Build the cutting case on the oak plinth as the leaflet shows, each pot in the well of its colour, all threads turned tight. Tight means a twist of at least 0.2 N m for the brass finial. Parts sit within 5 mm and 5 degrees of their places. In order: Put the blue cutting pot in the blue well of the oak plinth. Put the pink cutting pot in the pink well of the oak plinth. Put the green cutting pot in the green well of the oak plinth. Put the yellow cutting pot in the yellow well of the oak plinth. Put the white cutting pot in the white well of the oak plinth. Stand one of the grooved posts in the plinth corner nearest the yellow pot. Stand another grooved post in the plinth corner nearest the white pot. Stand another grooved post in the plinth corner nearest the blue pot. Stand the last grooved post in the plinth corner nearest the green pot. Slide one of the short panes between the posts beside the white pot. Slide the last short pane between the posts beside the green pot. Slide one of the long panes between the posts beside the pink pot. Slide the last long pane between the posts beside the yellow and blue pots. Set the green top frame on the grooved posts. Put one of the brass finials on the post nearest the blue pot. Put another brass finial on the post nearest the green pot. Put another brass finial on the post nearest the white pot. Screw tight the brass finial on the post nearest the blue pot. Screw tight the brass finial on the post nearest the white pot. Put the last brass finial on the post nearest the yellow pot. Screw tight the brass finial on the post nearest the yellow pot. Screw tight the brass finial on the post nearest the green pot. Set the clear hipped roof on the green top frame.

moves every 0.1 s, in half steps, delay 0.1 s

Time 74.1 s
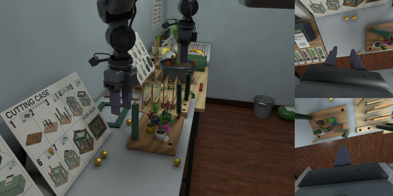C523 R541571515500600500530500595000e534472584 L484587430500600500556500583042e505476373

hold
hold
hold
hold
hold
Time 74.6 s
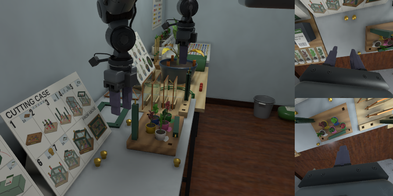C523 R540571512500600500536500593000e531472578 L484587430500600500556500583042e505476373

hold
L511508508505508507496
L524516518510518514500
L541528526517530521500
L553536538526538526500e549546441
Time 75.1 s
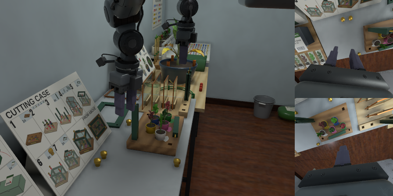C523 R540571512500600500536500593000e531472578 L488590433493600506564500577038e507477371

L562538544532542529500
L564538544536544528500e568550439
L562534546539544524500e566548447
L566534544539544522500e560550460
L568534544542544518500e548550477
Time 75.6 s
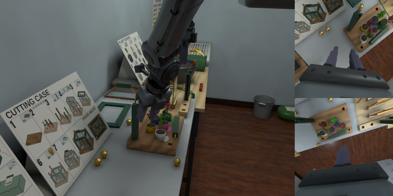C523 R540571512500600500536500593000e531472579 L505600445480588542589499545038e522490356

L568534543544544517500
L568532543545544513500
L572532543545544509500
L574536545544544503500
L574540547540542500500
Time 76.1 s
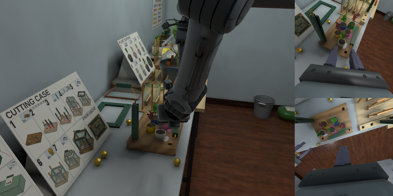C523 R540571512500600500536500593000e531472578 L524610457497561579600500504038e527503357

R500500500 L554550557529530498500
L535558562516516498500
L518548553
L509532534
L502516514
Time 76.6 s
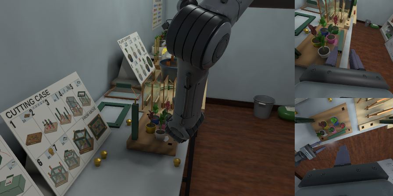C523 R540571512500600500536500593000e531472578 L536623472514545588599500484038e525522373

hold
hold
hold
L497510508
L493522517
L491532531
